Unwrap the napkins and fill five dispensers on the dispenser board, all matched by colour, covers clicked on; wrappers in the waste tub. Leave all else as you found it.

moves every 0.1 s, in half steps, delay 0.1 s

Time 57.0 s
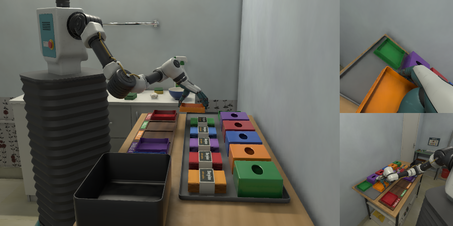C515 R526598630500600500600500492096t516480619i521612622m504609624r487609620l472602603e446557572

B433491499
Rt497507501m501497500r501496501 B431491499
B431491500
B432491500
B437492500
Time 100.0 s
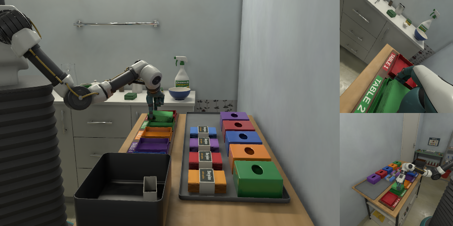C515 R479600610500600502509498600075t515498625i524588625m507588625r490543556l478542551e408567554

hold
R497504501500498500500
R497512501
R499516502
R500516500
R503510499
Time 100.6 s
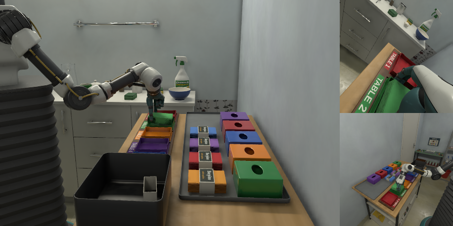C515 R479603611500600502508498600075t515498625i524588625m507588625r490543556l478542551e408567555

R506506499
R504506501
R497508501
R494504501
hold
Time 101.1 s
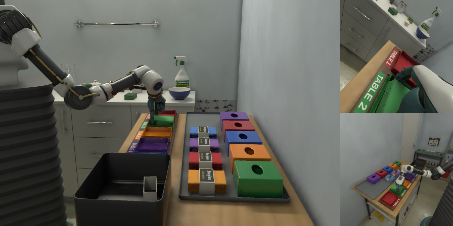C515 R480606610500600502508498600075t515498625i524588625m507588625r490543556l478542551e408567555

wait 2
Rt500510501i500495500m500496499r499500501l500499501
Rt500504501i500502501m500503500r499500503l500500503
Rt500498500i500510500m500509500r500498508l501498506
Rt500496500i500511500m500510500r500498505l501498507
Ri500509500m500508500r500499503
Ri500504500r500500502l500499503
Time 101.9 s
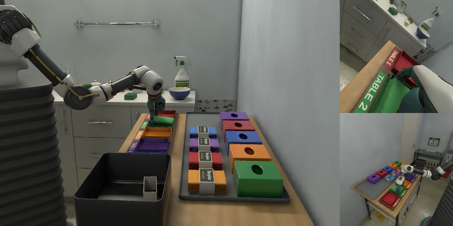C515 R480606610500600502508498600085t515496625i524597626m507596625r490541562l479540557e408567555

R501480498i500499500m500501500r500500502
R506456492r500500502
R517448482497500501500r500500502
R527464470
R524482475r500499501
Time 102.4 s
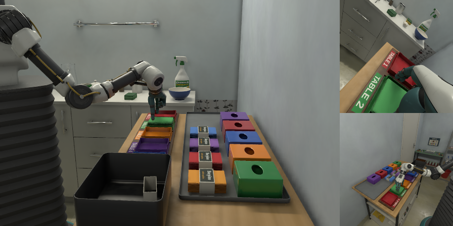C515 R481599609500600501508499600091t515493625i524599626m507600625r490541565l478539560e410566554

R512492486
hold
hold
R496496502498500499500
B501496500
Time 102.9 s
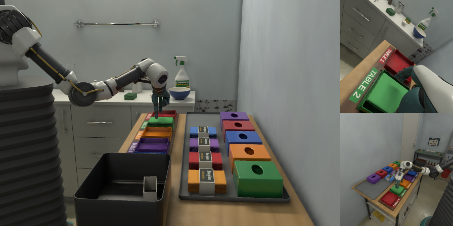C515 R485598605500600501508499600091t515493625i524599626m507600625r490540566l478539560e413563552

B504486500
B509472500
B513459500
B517449500
B518443501
